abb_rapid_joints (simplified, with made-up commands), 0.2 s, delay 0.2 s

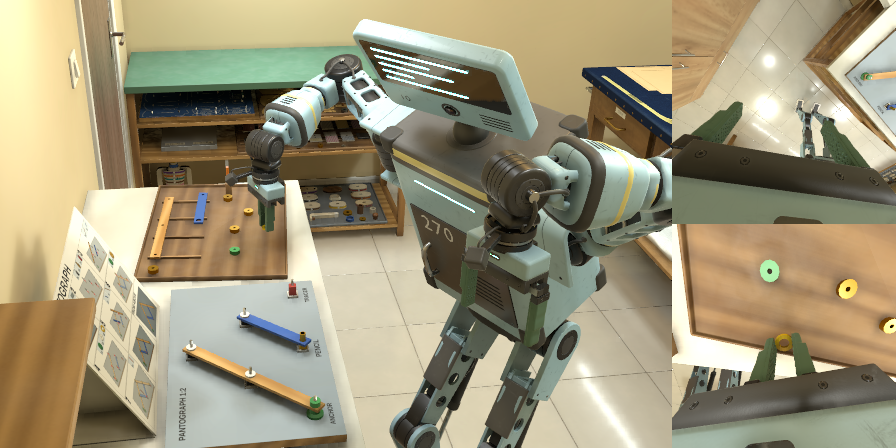R joints 87 114 -82 131 88 -72 25, 245 -508 68, 1 0 -100, -11 -99 0, 23. L joints 1 132 34 85 128 -99 18, 452 418 389, 0 0 -100, 0 -100 0, 110. Torso joints 444. Base. Camera 1245 1063 1067, -54 -70 -47, -79 61 1
T_ROB_R: MoveAbsJ [86.9,113.8,-81.6,130.6,87.7,-72.1,24.5], v10, fine, tool0;
T_ROB_R: g_MoveTo 22.6;
T_ROB_L: MoveAbsJ [1.2,131.9,34.2,84.6,128.3,-98.8,18.0], v10, fine, tool0;
T_ROB_L: g_MoveTo 110.0;
Set_torso [444.5];
Set_base [0.0,0.0,0.0];

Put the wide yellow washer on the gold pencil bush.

T_ROB_R: MoveAbsJ [89.2,102.1,-67.2,135.4,93.4,-86.8,40.7], v300, fine, tool0;
T_ROB_R: g_MoveTo 18.7;
T_ROB_L: MoveAbsJ [1.3,132.0,34.3,84.4,128.3,-98.9,18.0], v10, fine, tool0;
